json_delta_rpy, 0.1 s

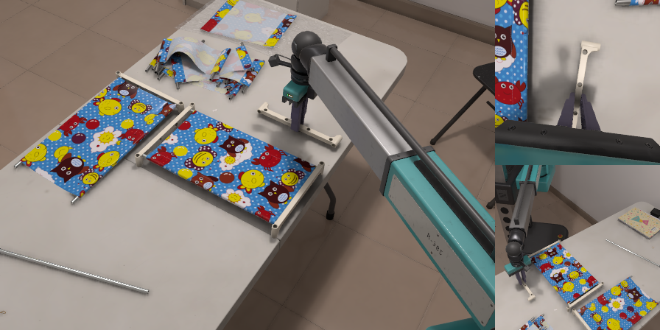R 146 -858 28, 0 0 -100, -72 -70 0, 14. Camera 560 228 1119, -16 -65 -74, -98 22 2

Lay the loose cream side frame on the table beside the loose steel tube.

{"arm": {"position": {"x": -0.1, "y": 0.0, "z": 10.4}, "grip": 0.00}}
